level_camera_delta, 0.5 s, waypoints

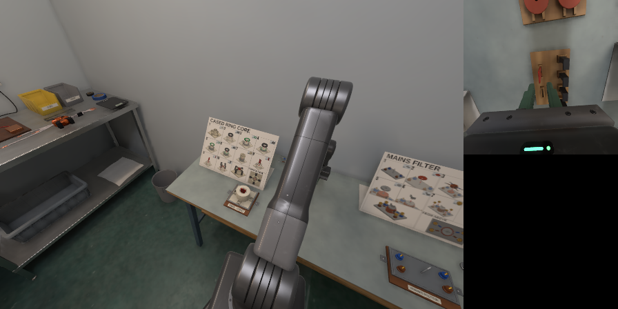R 385 693 599, 0 100 0, -88 0 47, 24. Base. Camera 790, 0 64 77, 100 0 0

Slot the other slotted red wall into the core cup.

R500529500 B500500500
